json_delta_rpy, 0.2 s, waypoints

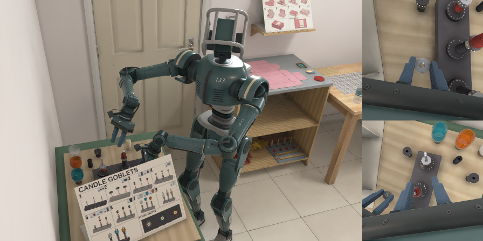R 582 -187 1052, 49 0 -87, 2 -100 1, 38. L 571 -47 952, 40 -32 -86, -61 -79 1, 30. Base. Camera 1420 933 2115, -63 -54 -56, -67 75 3

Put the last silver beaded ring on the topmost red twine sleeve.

{"right": {"position": {"x": 19.0, "y": -37.5, "z": -16.0}, "rotation": {"roll": 0.5, "pitch": 0.1, "yaw": 1.5}}, "left": {"position": {"x": -10.0, "y": -28.5, "z": 34.0}, "rotation": {"roll": 0.0, "pitch": 0.0, "yaw": -5.5}, "grip": 0.19}}
